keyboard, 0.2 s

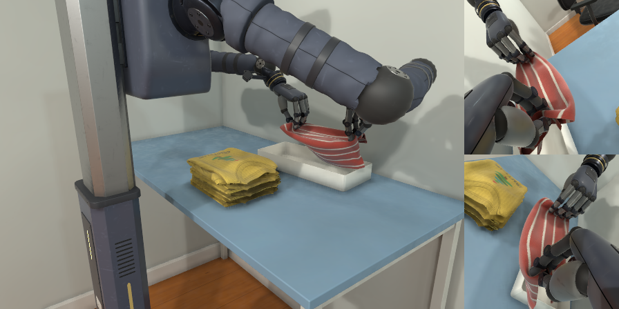R 323 256 937, -12 98 15, -64 -19 74, 0, tips 10 48 120, 23 50 125, 4 59 127, -13 49 122, -28 50 109. L 186 256 1096, 13 98 -15, -64 19 74, 0, tips 17 -47 121, 22 -59 126, 5 -56 125, -13 -51 122, -28 -54 110. Base. Camera 442, -1 30 95, 100 2 0

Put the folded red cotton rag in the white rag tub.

R> d1 w23 L> f1 w23
